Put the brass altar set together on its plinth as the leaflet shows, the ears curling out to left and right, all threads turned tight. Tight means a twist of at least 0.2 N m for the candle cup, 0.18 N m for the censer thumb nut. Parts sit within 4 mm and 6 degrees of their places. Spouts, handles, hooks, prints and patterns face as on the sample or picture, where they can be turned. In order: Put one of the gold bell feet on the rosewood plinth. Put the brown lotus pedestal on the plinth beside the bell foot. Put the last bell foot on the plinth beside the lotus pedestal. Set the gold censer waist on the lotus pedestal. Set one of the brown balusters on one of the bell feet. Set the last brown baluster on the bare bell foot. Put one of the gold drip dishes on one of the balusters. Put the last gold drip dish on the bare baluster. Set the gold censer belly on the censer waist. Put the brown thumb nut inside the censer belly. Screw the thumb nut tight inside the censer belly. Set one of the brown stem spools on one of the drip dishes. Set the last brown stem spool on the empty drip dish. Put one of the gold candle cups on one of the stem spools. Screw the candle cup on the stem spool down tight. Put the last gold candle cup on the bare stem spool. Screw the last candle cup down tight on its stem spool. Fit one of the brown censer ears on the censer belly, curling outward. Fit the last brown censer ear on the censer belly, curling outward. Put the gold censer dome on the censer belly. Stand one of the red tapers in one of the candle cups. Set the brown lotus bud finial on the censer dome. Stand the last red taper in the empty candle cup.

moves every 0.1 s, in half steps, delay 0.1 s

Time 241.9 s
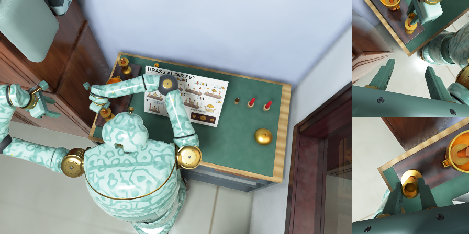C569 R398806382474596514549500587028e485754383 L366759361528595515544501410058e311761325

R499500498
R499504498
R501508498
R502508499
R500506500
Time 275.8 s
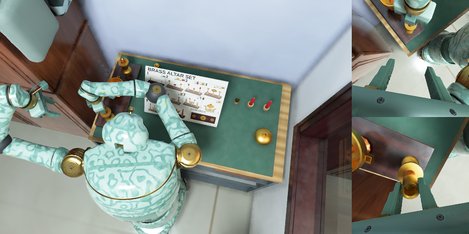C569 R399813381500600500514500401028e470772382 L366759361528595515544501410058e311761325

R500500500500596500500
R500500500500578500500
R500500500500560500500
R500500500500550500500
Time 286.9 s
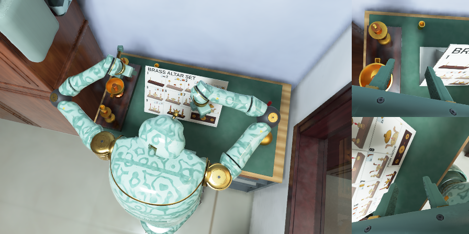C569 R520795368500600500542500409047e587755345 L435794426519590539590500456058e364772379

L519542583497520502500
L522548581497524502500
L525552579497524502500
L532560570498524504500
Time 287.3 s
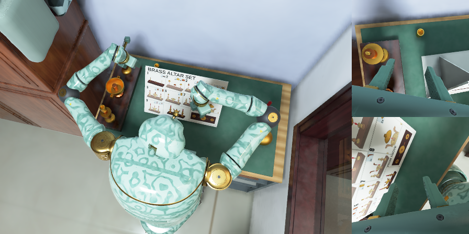C569 R520795369500600500542500409047e587755345 L439803443523592532582500443058e371776385

L539566563498526504500
L546570551498526504500
L550574544498526504500
L555576533499526506500
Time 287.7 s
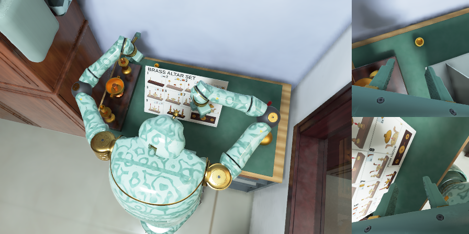C569 R520795369500600500542500409047e586755345 L449819458526594523568500426058e388782394

L558574527499524506500
L554570520499522503500
L546560513499520503500
L536544508499516503500
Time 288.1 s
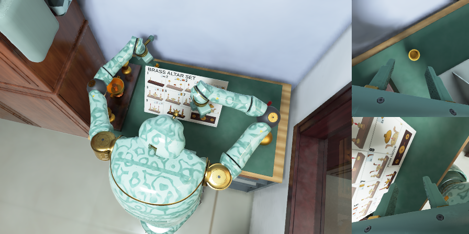C569 R520795369500600500542500409047e586755345 L460835464526595516554500416058e403787398

L524528504501510502500
L511512502
L503502501
L500498500500500500500
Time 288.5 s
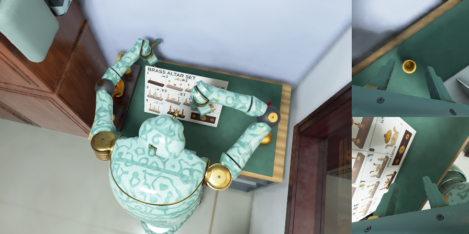C569 R520795369500600500542500409047e586755345 L464840465526595515548500412058e407788398

hold
hold
hold
hold
L499514498500500500490
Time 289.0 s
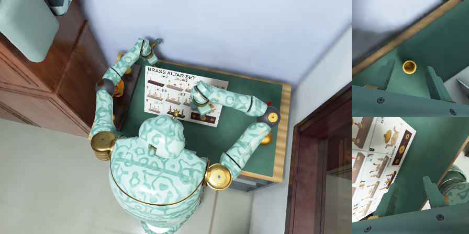C569 R520795369500600500542500409047e587755345 L464840465526595515548500412058e408788398

L501530497
L501540497
L499542498
L499534498
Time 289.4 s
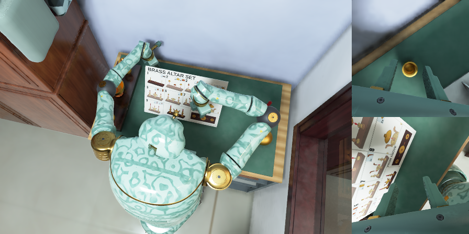C569 R520795369500600500542500409047e587755345 L464848465526595515548500412048e409792398

L501522497
L500510500
hold
hold
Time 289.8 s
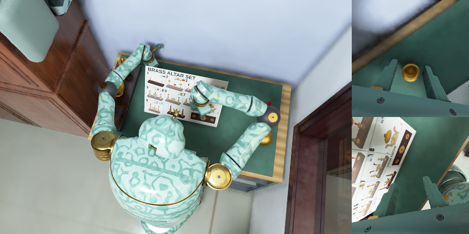C569 R520795369500600500542500409047e587755345 L464851465526595515548500412048e409794397

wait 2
L499498498500500500460
L499498498500500500460
L502498499500500500461
hold
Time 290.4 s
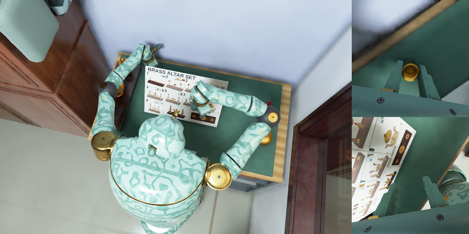C569 R520795369500600500542500409047e587755345 L464851465526595515548500412028e409794397

hold
L499498498
hold
hold
L499484498
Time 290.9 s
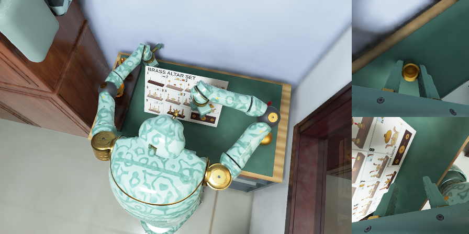C569 R520795369500600500542500409047e587755345 L464851465526595515548500412028e409794397

L497468499
L489450498500502500500
L478436495500504500500
L455426493500504500500
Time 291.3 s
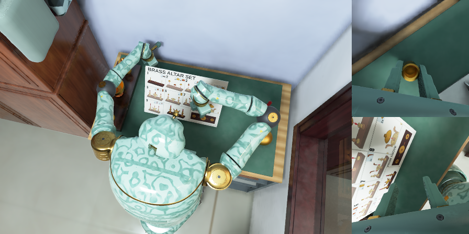C569 R520795369500600500542500409047e587755345 L464845465526595514548500412028e407791398

L439424490500506500500
L429424489500508500500
L429424489500508500500
L430422488500508500500
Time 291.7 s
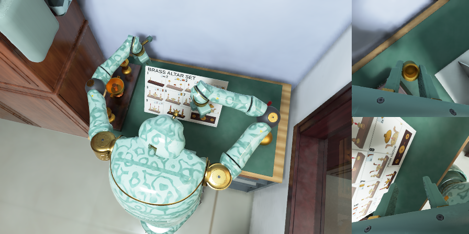C569 R520795369500600500542500409047e587755345 L452830463527595514544501410028e395783397

L429422487498508501500
L428424485498508501500
L427428483500508500500
L427444483500506500500
